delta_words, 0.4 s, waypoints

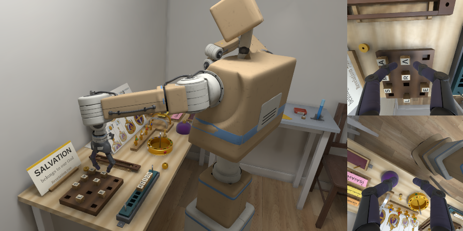R 214 506 1265, 0 100 0, 16 0 -99, 34, tips 0 -26 146, 0 25 147. L -282 652 830, 0 100 0, 94 0 -33, 34, tips 0 26 146, 0 -25 147. Base. Camera 725, 2 42 91, 100 -4 0

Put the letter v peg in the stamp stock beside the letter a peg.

R away 1 close 1t500500500i500500500 L down 26 tipaway 0 close 12t500494500i500507500 B500500499
